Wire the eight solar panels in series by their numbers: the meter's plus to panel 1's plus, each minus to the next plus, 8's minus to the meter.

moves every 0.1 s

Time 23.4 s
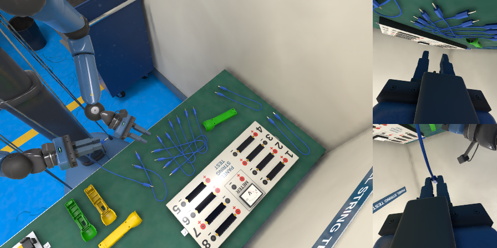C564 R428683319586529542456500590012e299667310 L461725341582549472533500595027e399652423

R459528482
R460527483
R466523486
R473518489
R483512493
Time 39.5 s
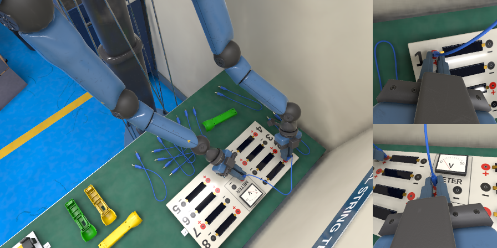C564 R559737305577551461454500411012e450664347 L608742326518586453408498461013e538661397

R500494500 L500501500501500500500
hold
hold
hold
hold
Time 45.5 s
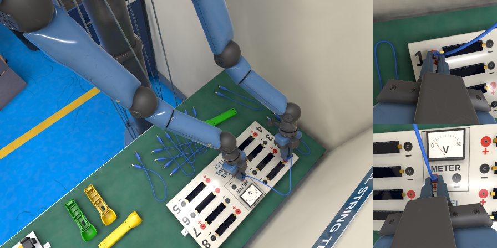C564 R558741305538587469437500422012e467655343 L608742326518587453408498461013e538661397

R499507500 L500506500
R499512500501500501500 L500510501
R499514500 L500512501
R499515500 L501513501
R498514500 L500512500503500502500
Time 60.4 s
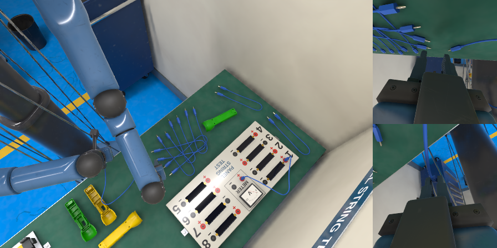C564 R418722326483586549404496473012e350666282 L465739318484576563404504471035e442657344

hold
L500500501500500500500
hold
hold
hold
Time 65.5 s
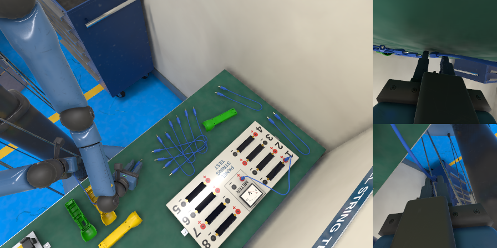C564 R393722318496588547401502487012e317667274 L447750322525559577405500531028e414665336

hold
hold
hold
hold
hold
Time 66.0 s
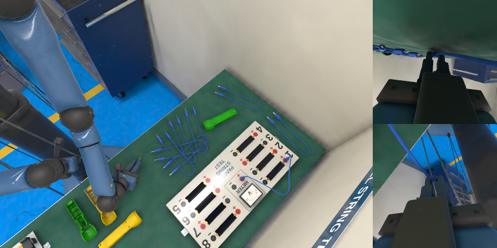C564 R393722318496588547401502487012e317667274 L446750322525559577405500531013e414665336

hold
hold
R500499500 L501493500
R501497497499500499500 L503485498498498499500
R506490486496500493500 L511482492492491495500
R512481474491500487500 L520480484485483490500
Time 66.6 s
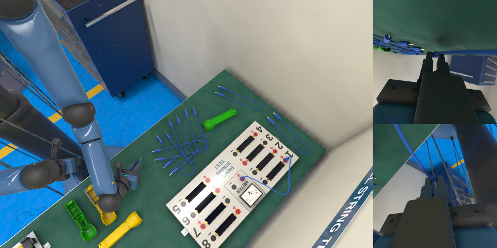C564 R395718314502590543401509487012e315667274 L450744319521565573403507522013e414666341

R517475464487500483500 L527481478479478488500
R521474458485499481500 L530482474475477487500
R526477454483497481500 L530482471473480488500
R532480452481496482500 L528483468472484489500
R536484451479495483500 L526482466471487490500
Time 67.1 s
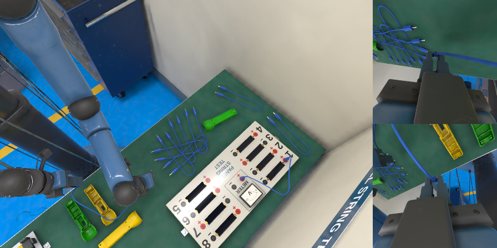C564 R408706289532593516410535475012e310665278 L465734303515590540407527475013e416668347

R538487452478494485500 L522482465472490490500
R533490459481495489500 L517485470477493492500
R525493469486496493500 L512489478483496495500
R514497484492497496500 L506494488491498497500
R505499495 L501498496497499499500
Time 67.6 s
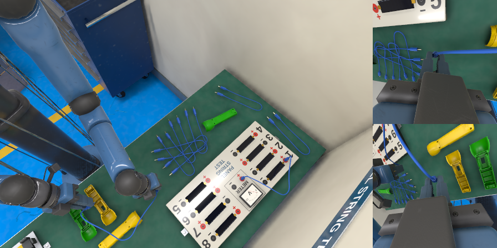C564 R421702273545589495418540458012e317667281 L472728291522597511413525457013e415669351

hold
hold
hold
hold
hold
R500500501 L500501501
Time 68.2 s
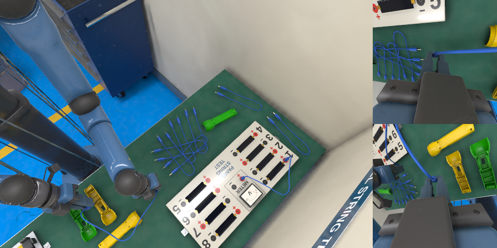C564 R421702273545589495418540458012e317667281 L472728291522597511413525457013e415669352

hold
L500500500
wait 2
B500501500
B502506500
B504514500
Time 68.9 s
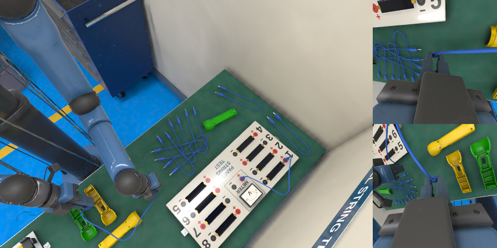C564 R421702273546589495418540458012e317667282 L472728291522597511413525457013e416669352

B506523500
B508531500
B511537500
B513543500
R502500501 B514548500
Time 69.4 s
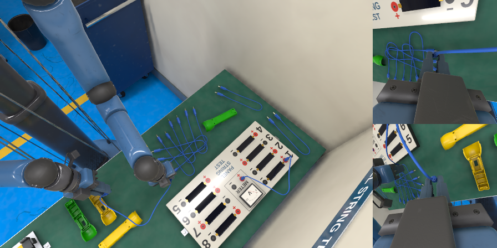C564 R436702286546589495418540458012e332667293 L487728304522597511413525457013e430669364

B515553500
B516557500
B517561500
B518564500
B519565500
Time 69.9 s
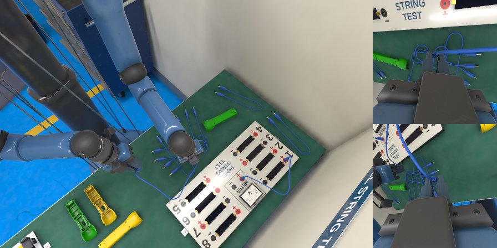C564 R459702304546589495418540458012e358667314 L510728322522597511413525457013e456669385

B519567500
B519567500
B519566499
B519564500
B518562500
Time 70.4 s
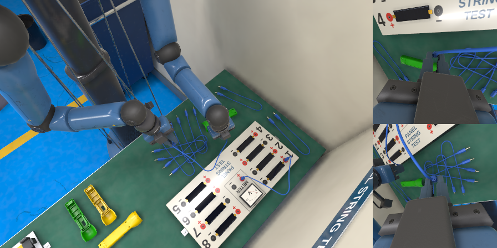C564 R492702331545589495418540458012e388667339 L543728349522597511413525457013e486669409

B516559500
B515555500
L499499500 B514550500
B513545500
B511539500
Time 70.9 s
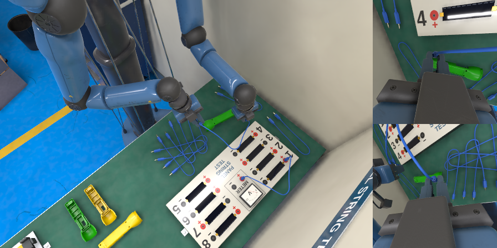C564 R516702351545589495418539458012e411667358 L567728369522597511413525457013e510669429

B509532500
B507525500
B505518500
B503510500
hold
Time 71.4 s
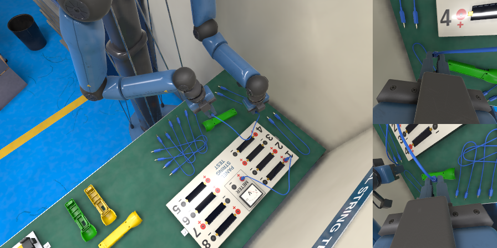C564 R527702359545589495418539458012e422667366 L577728377522597511413524457013e520669437

hold
hold
hold
hold
hold
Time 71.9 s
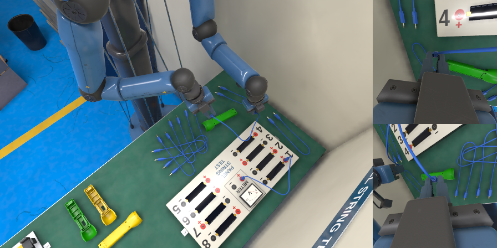C564 R526702358546589495418540458012e421667366 L577728376522597511413525457013e520669437

R514498490491497498500 L505494492492498498500
R527497476482493497500 L509487481485495496500
R538497465478492500500 L512482474479493495500
R547496458477494504500 L514480470475492495500
R550495456483496508500 L515479469475492496500
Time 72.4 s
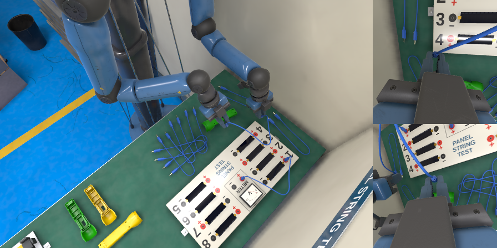C564 R542701344547584474423524440012e437670365 L582721366529595485419515443013e519669440

R549495456489498510500 L514480470476493496500
R545497456490498508500 L513485470478494497500
R540503458489497505500 L512492470481495498500
R534517463490496501500 L512503473487497499500
R529530469493496499500 L512515477493498499500
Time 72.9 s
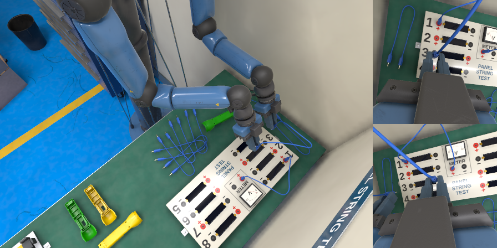C564 R566703321538583459425501433012e466669361 L589715350536582455426495432013e520669439

R526541472496498499500 L513524480
R525547474 L513529482499500500500
R524548475 L514530483
R522546477 L513528484
R517539482 L510523487
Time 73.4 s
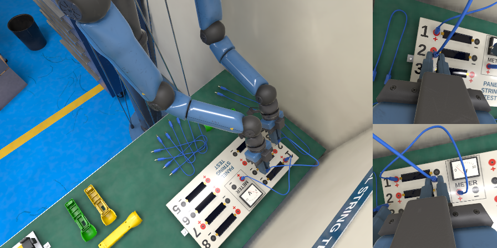C564 R580727306539581457427499432012e481664354 L597730339536580453427493432013e528666429

R511529486 L507517491
R506517492 L503510495
R503507497 L501504498
R500502500
hold
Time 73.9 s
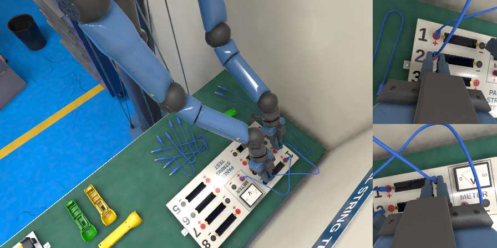C564 R583736302540581457427500432012e489659351 L599736336536581453427493432013e531663424

hold
hold
hold
R500500500 L500500500
hold
